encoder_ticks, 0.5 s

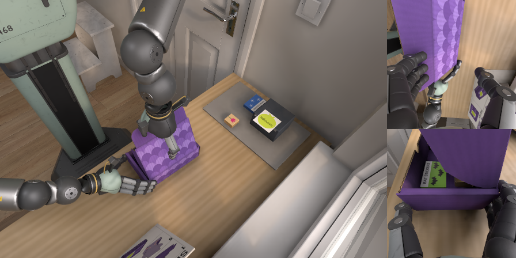R joints 44 40 -81 94 -23 8 122, 485 34 812, 14 86 -50, 99 -8 14, 126, tips 0 -79 143, 23 80 143, 0 75 146, -23 70 148. L joints 111 19 -116 94 -72 21 -21, 538 101 1001, -6 1 -100, 100 -7 -6, 84, tips 0 52 145, 23 -50 147, 0 -50 147, -23 -50 147. Torso joints 768. Base. Camera 848 -104 1608, -38 41 -83, 68 73 5
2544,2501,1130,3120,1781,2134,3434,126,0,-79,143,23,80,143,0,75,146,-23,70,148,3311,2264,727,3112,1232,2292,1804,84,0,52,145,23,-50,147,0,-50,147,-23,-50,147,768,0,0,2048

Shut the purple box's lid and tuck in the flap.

2544,2501,1131,3118,1781,2134,3436,121,0,-65,148,23,77,144,0,64,150,-23,61,151,3244,2332,727,3334,1285,2093,1950,86,0,53,145,23,-51,147,0,-52,147,-23,-52,147,768,0,0,2048
